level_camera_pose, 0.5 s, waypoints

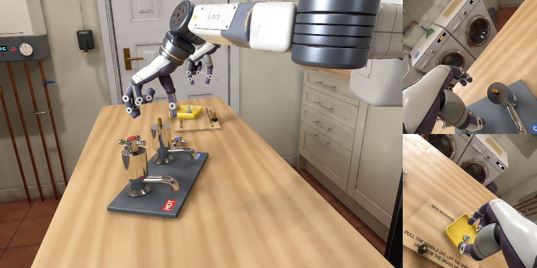R -15 216 1136, 0 100 0, -99 0 -13, 25, tips 15 19 125, 15 74 125, 7 44 74, -10 41 66, -22 39 59. L -120 207 716, 0 100 0, 99 0 -16, 77, tips 15 -1 125, 24 -93 126, 6 -93 125, -10 -41 66, -21 -39 60. Base. Camera 368, -1 35 94, 100 4 0
R496554534500600500401500487025t500500500i500500500m500500500r500500500l500500500 L470552429500600500599500484077t500500500i500500500m500500500r500500500l500500500 B500500500

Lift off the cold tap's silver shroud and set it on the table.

Ri500500501l500500499 L471554440500600501597500476077i500499500m500499501
